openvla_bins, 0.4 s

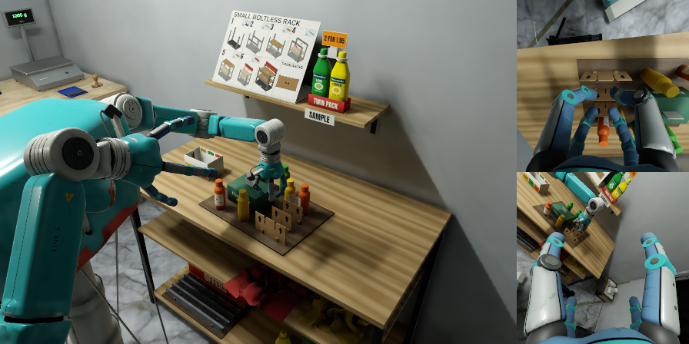R -136 -17 688, 54 1 84, 81 26 -52, 126, tips 0 -73 123, 72 0 123, 0 72 123, -72 0 123. L 39 70 1250, 2 86 52, -100 3 -1, 29, tips 0 23 123, 20 0 123, 0 -20 123, -20 0 123. Base. Camera 905, -1 -85 -52

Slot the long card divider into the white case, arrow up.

128 128 128 128 128 128 255 128 128 128 128 128 128 128 128 128 128 128 128 128 143 139 128 128 128 25 128 125 130 133 128 130 128 122 131 122 128 130 128 128 128
